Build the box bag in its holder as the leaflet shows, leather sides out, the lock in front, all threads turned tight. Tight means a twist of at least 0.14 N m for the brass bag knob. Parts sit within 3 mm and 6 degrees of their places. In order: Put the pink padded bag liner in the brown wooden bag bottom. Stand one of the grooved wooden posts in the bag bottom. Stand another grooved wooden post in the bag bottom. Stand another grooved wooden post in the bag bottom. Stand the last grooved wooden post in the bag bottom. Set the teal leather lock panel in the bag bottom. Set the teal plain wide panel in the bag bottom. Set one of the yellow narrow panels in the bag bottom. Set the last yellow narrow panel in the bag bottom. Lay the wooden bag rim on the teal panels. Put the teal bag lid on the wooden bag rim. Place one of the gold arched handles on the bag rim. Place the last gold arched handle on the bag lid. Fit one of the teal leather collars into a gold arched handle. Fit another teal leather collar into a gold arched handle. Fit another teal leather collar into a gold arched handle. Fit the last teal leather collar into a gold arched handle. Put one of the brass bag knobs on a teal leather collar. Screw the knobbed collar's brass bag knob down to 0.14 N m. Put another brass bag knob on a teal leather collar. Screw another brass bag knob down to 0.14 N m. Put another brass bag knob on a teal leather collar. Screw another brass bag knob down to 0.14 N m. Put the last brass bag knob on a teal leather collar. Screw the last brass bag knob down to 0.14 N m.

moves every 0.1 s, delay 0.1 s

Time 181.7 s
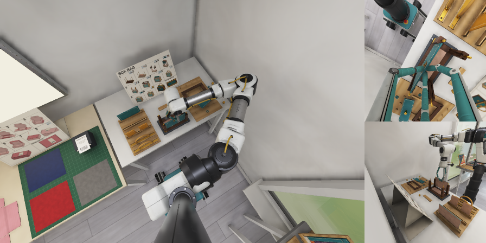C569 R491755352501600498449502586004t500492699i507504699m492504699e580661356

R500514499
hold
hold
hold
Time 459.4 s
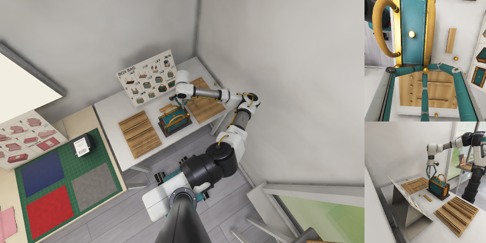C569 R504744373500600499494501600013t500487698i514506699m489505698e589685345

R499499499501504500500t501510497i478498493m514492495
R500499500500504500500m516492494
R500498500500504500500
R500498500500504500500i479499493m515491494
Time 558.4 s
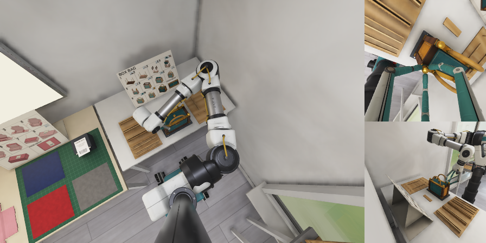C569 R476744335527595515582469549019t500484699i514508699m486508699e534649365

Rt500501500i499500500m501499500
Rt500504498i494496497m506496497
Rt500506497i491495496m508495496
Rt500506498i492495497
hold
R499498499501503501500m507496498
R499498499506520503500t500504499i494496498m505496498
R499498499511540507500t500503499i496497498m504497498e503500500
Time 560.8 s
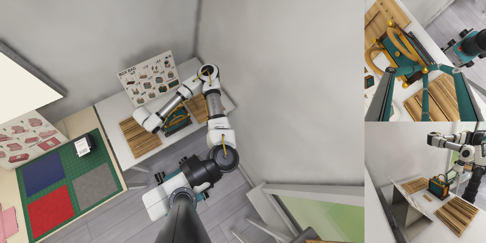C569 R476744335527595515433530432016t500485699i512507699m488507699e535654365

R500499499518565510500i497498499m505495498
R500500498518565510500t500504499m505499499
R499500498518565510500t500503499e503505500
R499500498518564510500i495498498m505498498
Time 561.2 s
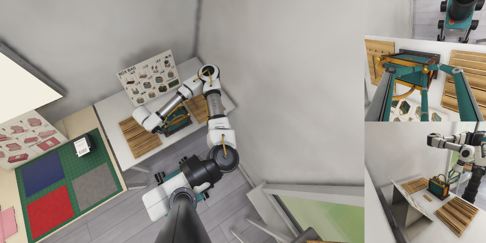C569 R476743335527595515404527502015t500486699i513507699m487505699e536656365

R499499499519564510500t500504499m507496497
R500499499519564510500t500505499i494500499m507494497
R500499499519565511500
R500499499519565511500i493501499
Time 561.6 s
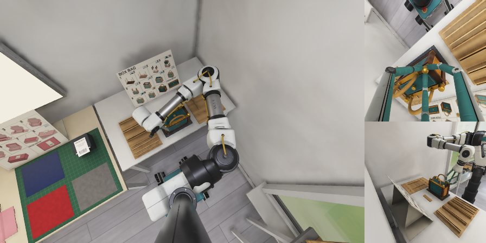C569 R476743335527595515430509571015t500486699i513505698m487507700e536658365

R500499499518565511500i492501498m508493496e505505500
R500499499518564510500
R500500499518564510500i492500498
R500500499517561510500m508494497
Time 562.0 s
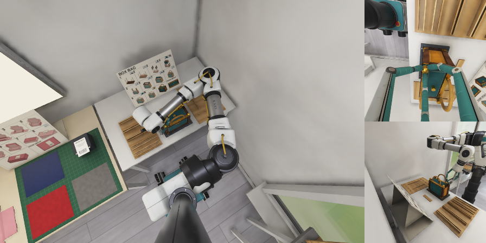C569 R476743334527595515497485599015t500487699i513506699m487507699e537660365

R500500499513544507500
R500500499507524504500i492500498
hold
R500500499501502500500
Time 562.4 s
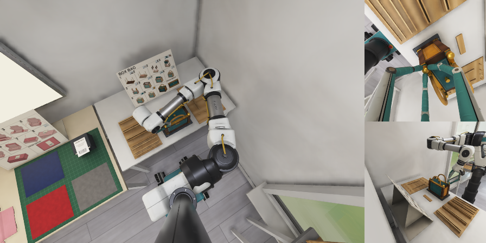C569 R476742334526595515550473582015t500487699i513506699m488507699e537661364

hold
hold
R500500499499497499500t500502500i496500499m504497499
R500500499499494499500t500499500i500499500m501500500
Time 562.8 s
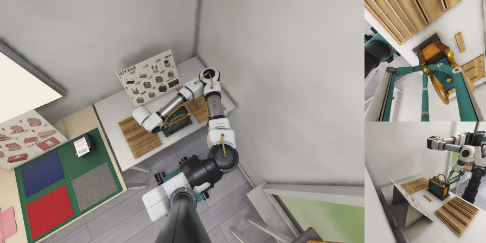C569 R476742335527595515552473581015t500487699i513507699m487507699e538661365

R500500499498491499500i501501500m499500500
R500499499497487498500t500499500i501501500m499501500
R500499499492471495500t500498500i502502500m498501500
R500499499487454492500t500498500i502502500m498501500
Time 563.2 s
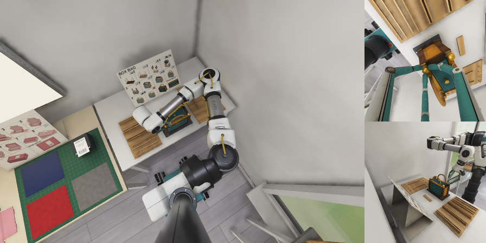C569 R476743335526595515542474587019t500484699i514507699m486508700e538661364

R500499498483440490500t500498500i502501500
R499499498482435490500m499501500e501492501
R499499498481433489500t500499500
R499499498481432489500t500499500i501501500m499501500
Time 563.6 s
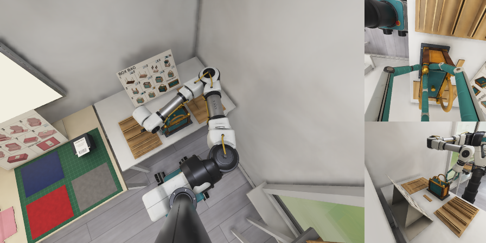C569 R476742334527595515477491597024t500482699i516509699m484509700e537660364

R499499499481432489500
R500499499481432489500t500499500
R500499499481433489500e501493500
R500499499481433489500
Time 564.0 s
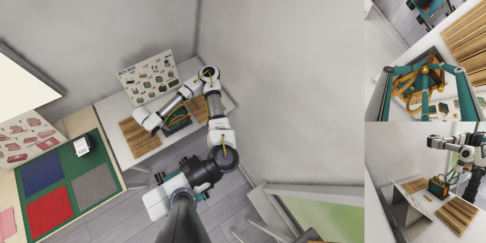C569 R476742334527595515416516552026t500481699i517510699m483510700e537658365

R499499498481432489500
R499499498481432489500
R500499499481432489500
R500499499481433489500e501493500
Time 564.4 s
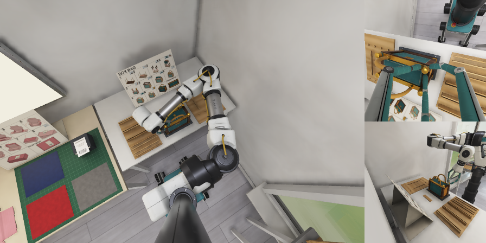C569 R476743334527595515408530474026t500481699i517510699m483510700e536656365

R500499499481433489500
R499499498481432489500
R499499498481432489500
R500499498481432489500
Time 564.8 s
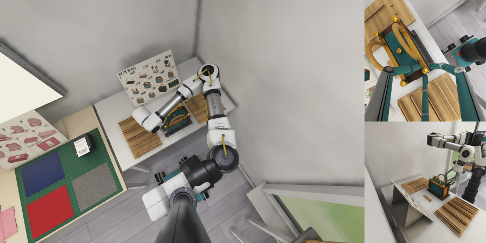C569 R476743334527595515459526413026t500481699i517510699m483510700e535655365

R500498499482432489500e502493500
R500499498481432490500
R499498498481432490500
R499500498481433489500
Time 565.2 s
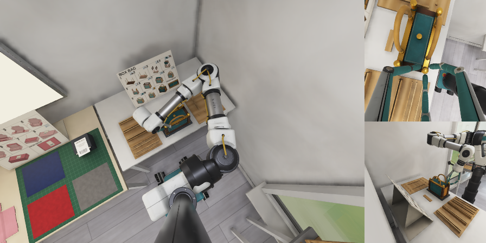C569 R476745335527595515535505407026t500481699i517510699m483510700e535654365

R500499499482433489500
R500499499482432489500
R500499499481432489500
R499499499481432489500
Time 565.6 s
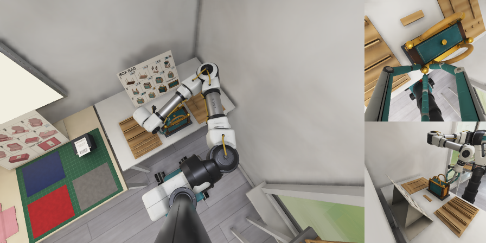C569 R476745335527595516590482459026t500481699i517510699m483510700e535653365

R499499499481433489500
R499499498482436490500
R500499498487454493500
R500499498493475496500
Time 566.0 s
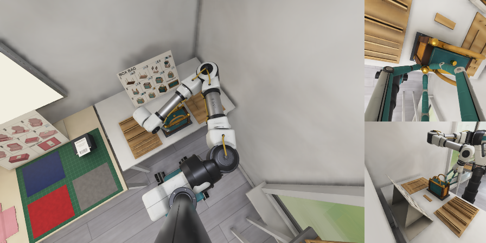C569 R476745335527595515588469536026t500481699i517510699m483510700e534652365

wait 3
R500499499500500500500
hold
hold
Rt500504500i496498500m505497500
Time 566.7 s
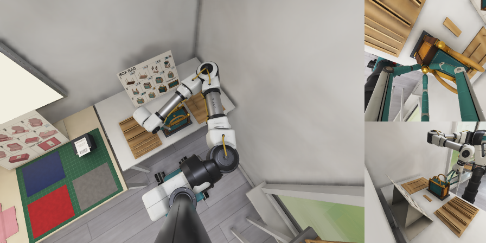C569 R476745335527595515582469549026t500481699i517510699m483510700e534652365

hold
R500498499t500504500i496498500m505497499
Rt500504500i496498500m504498499
Rt500499500i496498500m501500500
Rt500503499i496498499m505498499
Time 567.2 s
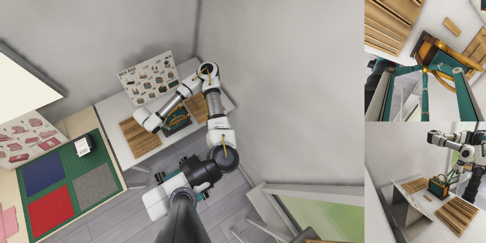C569 R476745335527595515582469549017t500484700i513507700m487507700e535652365

Rt500508497i492496496m510495496
Rt500506498i495498497m507496497
hold
Rt500504499i495497498
R499499499503511502500
R499499499509531505500m506497498
R499499499514549508500
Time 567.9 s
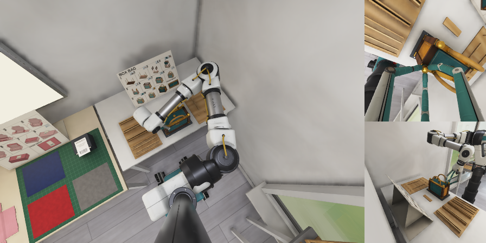C569 R476745335527595515583469547016t500485699i513507699m488507699e535652365

R499498499517560509500
R499499499518563510500
R500499499518564510500m505495498
R500499498519564510500t500504499i493499499m505492498e503504500
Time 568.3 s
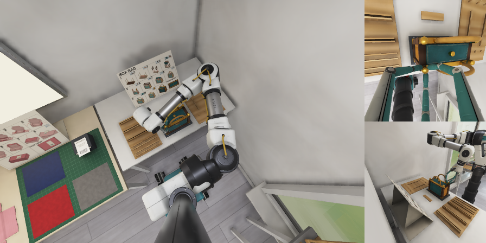C569 R476745335527595515596475486016t500485699i513506699m489509699e535654365

R500499498519565510500t500505499i492499498m505491497
R499499498518565510500t500504499i495501499m504492498
R499500499518565510500m504492498
R499500499518564511500i494501499e504506501
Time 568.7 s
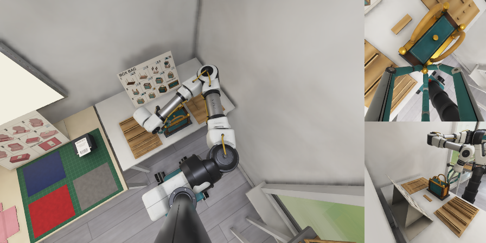C569 R476746335527595515561495421015t500485699i512505699m489508699e535657365

R500500499519564510500t500505498i493500498m504491497
R500500499519564510500t500506498i492498498m505490497
R500499500518565510500i494495498
R500499500518565510500t500507498
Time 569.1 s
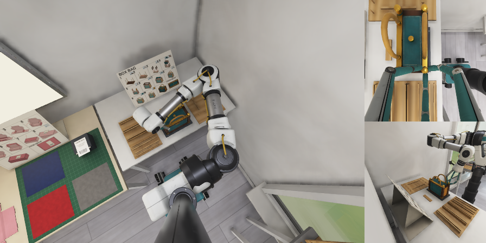C569 R476744335527595515492518402015t500485699i510509699m489507699e536657365

R500499500518565510500
R501499499519564510500
R501499499519564510500
R501499499519564510500e504505499
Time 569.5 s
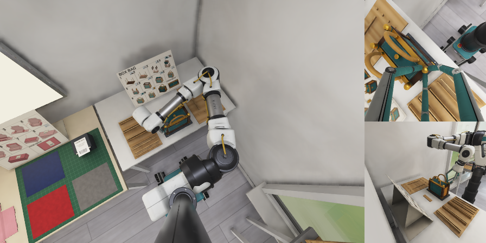C569 R476744335527595515427530439015t500485699i511508699m488506699e537659365

R501500499518565510500i496495498m507493497
R501500499518565510500e501490500
R501501499518565511500
R501500499518564511500e501492501
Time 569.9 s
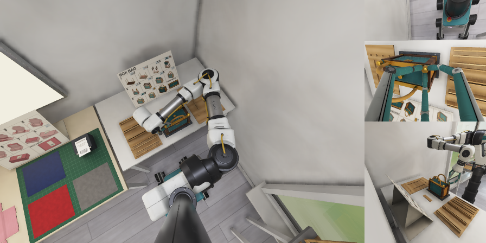C569 R476746335527595515404526512015t500485699i511507698m488506699e537662365

R500500498518564511500
R500500498518564510500
R500500498518565510500
R500500498518565510500
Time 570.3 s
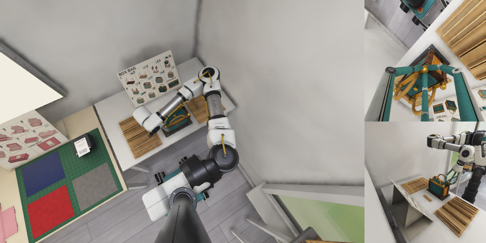C569 R476744335527595515436506577015t500485699i512507698m488506699e537659365

R500500498518565510500
R500500498518564510500e504506499
R499500498519564511500
R499500498516553509500
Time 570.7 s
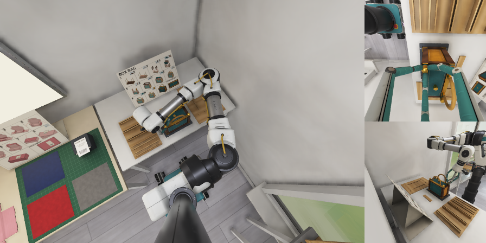C569 R476744335527595515506483598015t500486699i512507699m488506699e537662364

R499500498510534506500
Ri492496497m508495497
hold
hold
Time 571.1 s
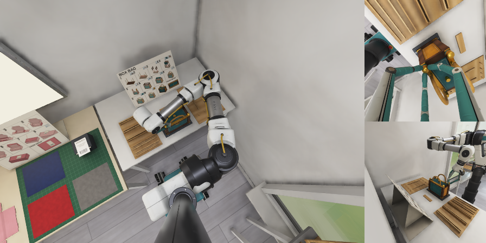C569 R476745335527595515551473581015t500487698i513507699m488505699e537665364

hold
R499500499499496499500t500503499i494497498m505496498
R499500499499493499500t500501500i498499500m502499500
R499500499498491498500t500499500i501500500m499500500
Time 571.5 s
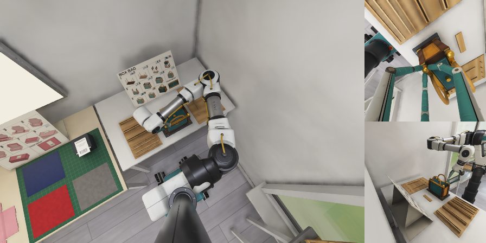C569 R476745335527595515551473582015t500487698i513507699m488506699e537665364

R499500499497487498500t500499500i501500500m499501500
R499500499492471495500t500498500i502501500m499501500
R499499499487453493500t500498500i502501500m499501500
R500499499483440491500t500498500m499501500e502490501
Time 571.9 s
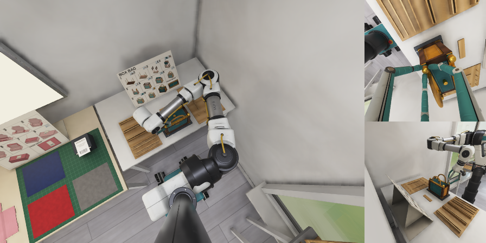C569 R476745335527595515531477592020t500484699i515508700m485507699e537664364

R500498499482434490500t500499500
R500499499481433489500m499501500
R499499498481432489500t500499501i501501500m499502500
R499499499481433489500t500498501
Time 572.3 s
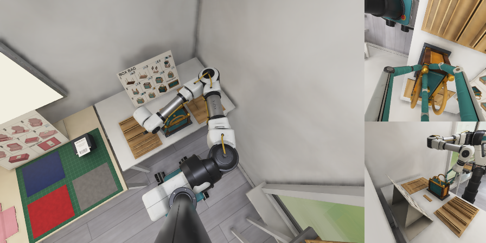C569 R476745335527595515458497591023t500483699i516508700m484508699e537661365

R499499498481433489500m499501500e500491500
R500499499481433489500t500499500
R500499498481432489500
R500499499481432489500
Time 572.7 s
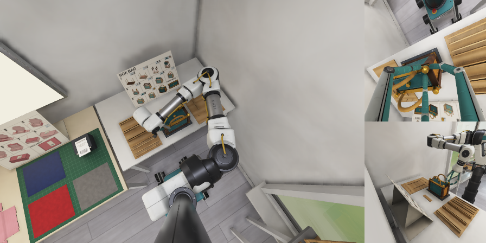C569 R476746335527595515408521534026t500481700i517509700m483510699e536660365

R499499499482432489500
R499499499482432489500
R499499498481432489500
R500499498481433489500e501491501
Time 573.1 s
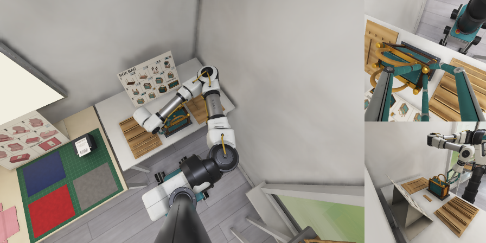C569 R476746335527595516416531455026t500481700i517509700m483510699e535658365

R500499498481433489500
R500499499481433489500
R500498498481432489500
R499498499481432489500
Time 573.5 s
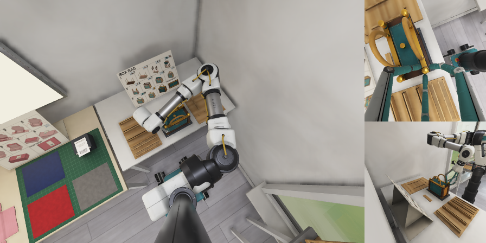C569 R476745335527595515477522405026t500481700i517509700m483510699e535654365

R500499498481432489500e501492500
R500499499481433489500
R499499499482433489500
R499500498481432489500
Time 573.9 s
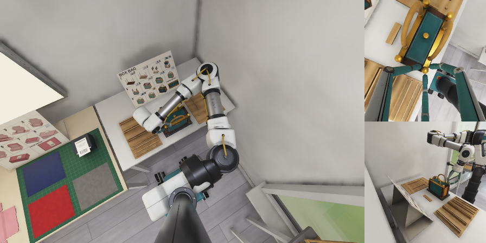C569 R476746335527595515552499415026t500481700i517509700m483510699e534653365

R500499498481432490500
R500499499481432489500
R500498499481433490500
R500499499481433489500e500493500
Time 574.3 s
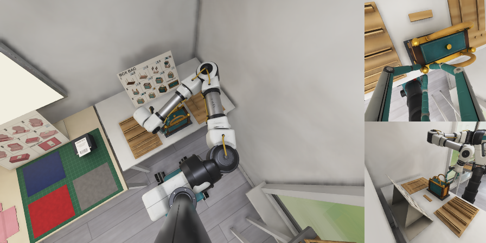C569 R476746335527595515595477479026t500481700i517509700m483510699e534652365

R499499499482436490500
R500499498487454493500
R500498498493475496500
hold
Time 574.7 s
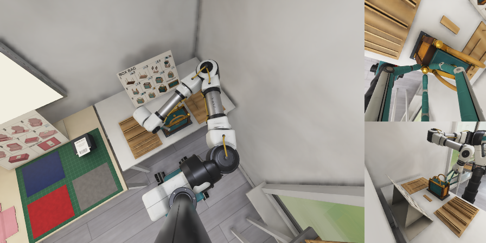C569 R476745335526595515584470545026t500481700i517509700m483510699e534648365

hold
hold
hold
Rt500505500i495498500m504498500
R499500499
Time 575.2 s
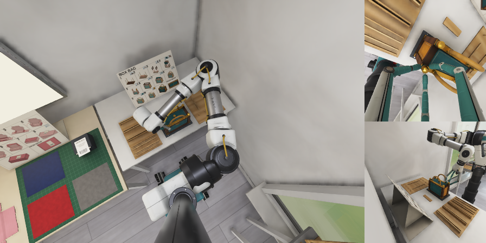C569 R476745335527595515582469548025t500481700i517509700m483509699e534648365

Rt500505500i495497500m504498500
Rt500500499i499499500m504498500
Rt500503499i495497498m504497499
R500499499t500508497i490494496m509495496
Rt500505498i493496497m506497497
Rt500504499
R500499499503511502500i494497498
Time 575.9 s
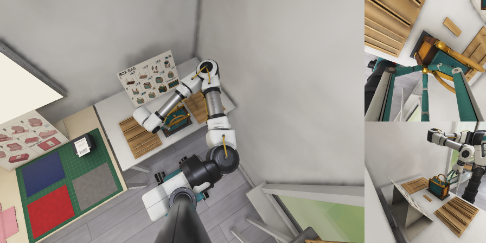C569 R476745335527595515582469548016t500486699i512507699m487507699e534648365

R500499498509530505500
R500499498514549508500
R500499498517559509500
R499499499518563510500i493498498m504496499e503503500
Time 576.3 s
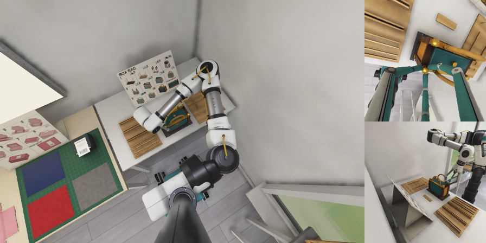C569 R476745335526595515593471523016t500486699i513507700m488508699e534649365

R499499499518564510500
R499499499519565510500
R499500498518565510500m504494498
R499499499518564510500e503505501
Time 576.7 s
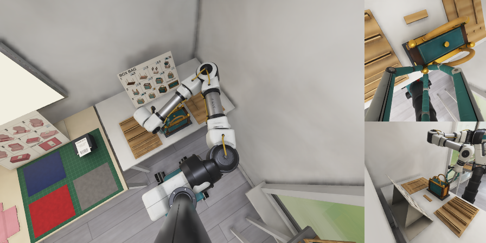C569 R476747335527595515585484450016t500486699i513507700m488509699e534653365

R499499499518564511500t500504499i492498497
R499499499519564510500t500505499i491497497m504493498
R499499499519565510500t500506498i490497497m505492498
R499499499519565510500
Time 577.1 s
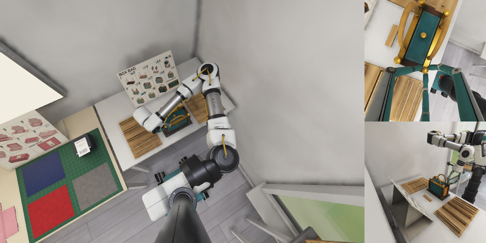C569 R476745335527595515529507404015t500486699i512507699m489508699e535653365

R499499499519565510500
R500499499518564510500t500507498i492496497e504504500
R500499499518564510500
R500500499518564510500
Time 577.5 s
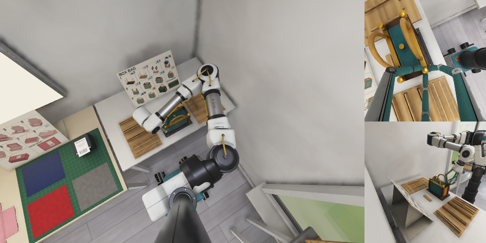C569 R476745335527595515456526414015t500485699i511508699m488507699e535655365

R500500499519565510500
R500500499519565511500
R500500499519565511500i494495498e505506500
R500500499518564511500
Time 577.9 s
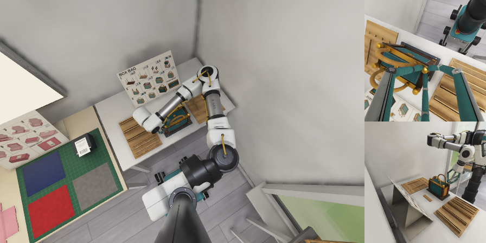C569 R476745335527595515408530474015t500486699i511508699m488507699e535658365

R500500499518564510500
R500500499518564510500
R500500499518565510500m506492497e504506500
R500500499518565510500
